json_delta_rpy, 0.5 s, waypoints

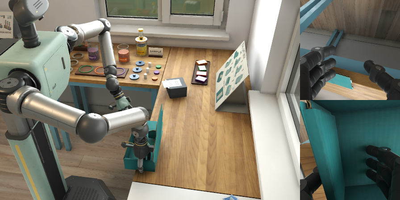R 509 -87 819, 0 4 -100, -1 100 4, 52, tips 0 -36 145, 23 34 147, 0 34 147, -23 34 147. L 381 249 801, 50 -27 -82, 13 96 -24, 46, tips 0 33 145, 23 -32 147, 0 -31 147, -23 -31 146. Base. Camera 742 -1016 1913, -16 79 -60, 98 17 -3

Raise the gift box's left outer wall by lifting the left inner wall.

{"right": {"position": {"x": -0.3, "y": -1.5, "z": -8.9}, "rotation": {"roll": -1.9, "pitch": 0.2, "yaw": 0.0}, "grip": 0.41, "thumb": {"thumb_x": 0.0, "thumb_y": -0.4, "thumb_z": 0.0}, "index": {"index_x": 0.0, "index_y": 3.4, "index_z": 0.2}, "middle": {"middle_x": 0.0, "middle_y": -1.5, "middle_z": 0.7}, "ring": {"ring_x": 0.0, "ring_y": 6.2, "ring_z": 1.1}}, "left": {"position": {"x": 25.9, "y": 0.4, "z": -48.9}, "rotation": {"roll": 1.8, "pitch": -18.8, "yaw": 1.7}, "thumb": {"thumb_x": 0.0, "thumb_y": -0.3, "thumb_z": 0.0}, "index": {"index_x": 0.0, "index_y": 0.3, "index_z": 0.0}, "middle": {"middle_x": 0.0, "middle_y": -0.2, "middle_z": 0.0}, "ring": {"ring_x": 0.0, "ring_y": 0.5, "ring_z": -0.2}}, "base": {"forward": 0.0, "left": -0.1, "turn_left": 0.0}}
